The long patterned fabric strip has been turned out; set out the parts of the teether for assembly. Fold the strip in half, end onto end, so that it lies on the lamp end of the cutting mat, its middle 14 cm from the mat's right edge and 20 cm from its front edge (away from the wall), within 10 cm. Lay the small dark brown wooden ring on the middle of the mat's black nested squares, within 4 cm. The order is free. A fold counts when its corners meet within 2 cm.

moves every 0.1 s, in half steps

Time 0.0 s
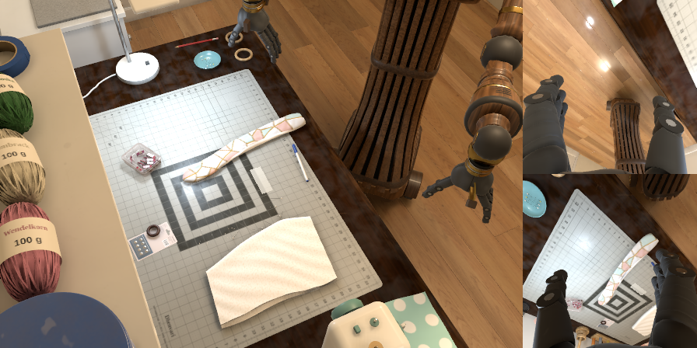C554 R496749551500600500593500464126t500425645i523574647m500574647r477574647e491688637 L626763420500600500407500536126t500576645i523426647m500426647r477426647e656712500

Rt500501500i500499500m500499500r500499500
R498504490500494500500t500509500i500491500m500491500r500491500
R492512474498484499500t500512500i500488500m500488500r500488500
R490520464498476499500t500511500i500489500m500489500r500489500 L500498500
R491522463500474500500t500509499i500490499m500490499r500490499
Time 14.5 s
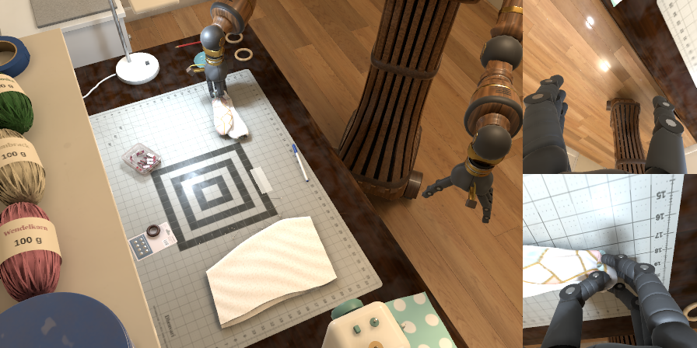C554 R464804559500600500470500595000t500494644i523497643m500512649r477495643e511722627 L626763420500600500407500536126t500576645i523426647m500426647r477426647e656712500

hold
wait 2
Rt500509495i500503501m500487495r500503501
Rt500493499i500517503m500502497r500516503
Rt500475501i500527503m500512498r500530504
Rt500469501i500530502m500519498r500533503
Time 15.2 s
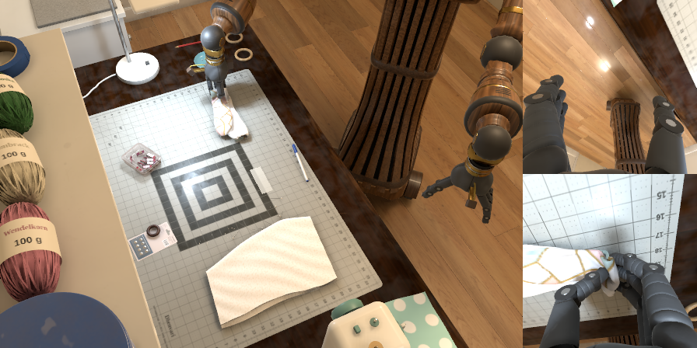C554 R464804559500600500470500595015t500484644i523514646m500517647r477512646e511722627 L626763420500600500407500536126t500576645i523426647m500426647r477426647e656712500

Rt500472501i500521501m500519499
Rt500483500i500517500m500516500r500518500
Rt500492500m500509500
Rt500497500
hold
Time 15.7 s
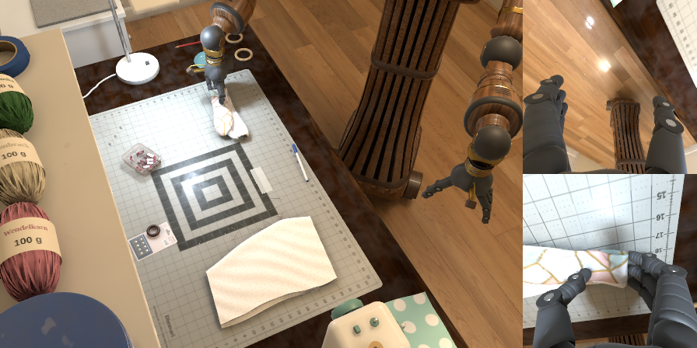C554 R464804559500600500470500595055t500463645i523535647m500535647r477535647e511722627 L625763420500600500407500536126t500576645i523426647m500426647r477426647e656712500

hold
R503486499 L501496503
R503466493
R507456477500488500500
R512458455500466500500
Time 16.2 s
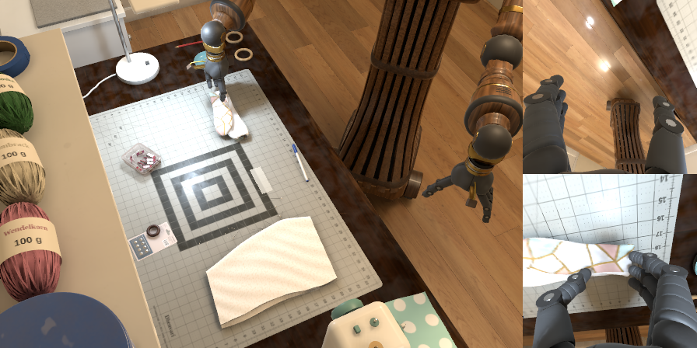C554 R465797555500600500463500593056t500462645i523536646m500536647r477536647e509720627 L626762420500600500407500536126t500576645i523426647m500426647r477426647e656712500

R518468442500450500500
R519480440500442500500
R519488440500438500500 L502500501
R521490441500438500500 L504500502
R521490441500438500500
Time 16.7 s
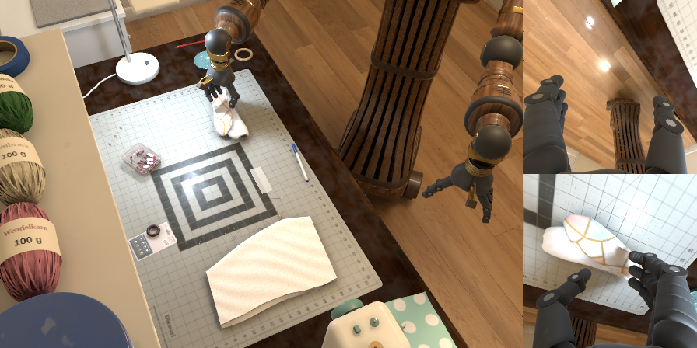C554 R471792539500600500419500559056t500462645i523536646m500536647r477536647e513726614 L626763420500600500407500536126t500576645i523426647m500426647r477426647e656712500

R519490440500438500500
R519490440500438500500 L500498500
R519490440500438500500
R519490440500438500500
R519490440500440500500 L500500500
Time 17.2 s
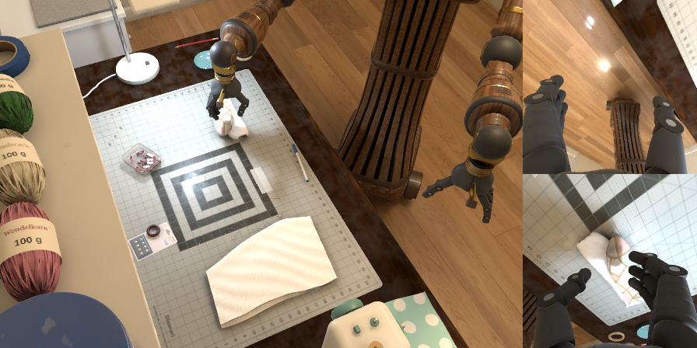C554 R476790522500600500400500503056t500462645i523536646m500536647r477536647e519730597 L626762420500600500407500536126t500576645i523426647m500426647r477426647e656712500

R517490444499444502500
R516490452499448502500
R511494467500464500500
R505496485500484500500
L499498502
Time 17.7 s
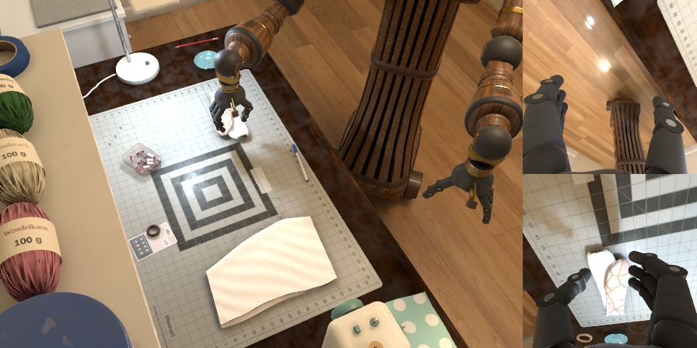C554 R479788513500600500404500470056t500462645i523536646m500536647r477536647e523730586 L626763420500600500407500536126t500576645i523426647m500426647r477426647e656712500

hold
hold
hold
Ri500501500r500501500
Rt500494502i500509501m500506501r500510501
Rt500482504i500528501m500518503r500529501
